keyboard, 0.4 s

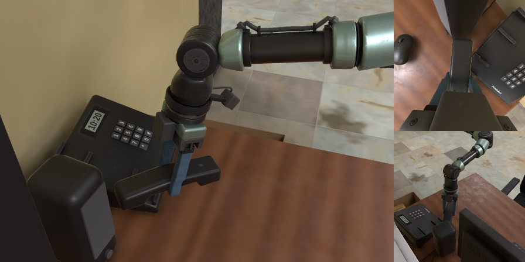R -48 544 499, -22 97 -8, -43 -2 90, 39. Camera 645, 0 66 75, 100 0 0

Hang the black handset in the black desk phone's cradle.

> a41 r16 w20 k1 e15 j2 x10
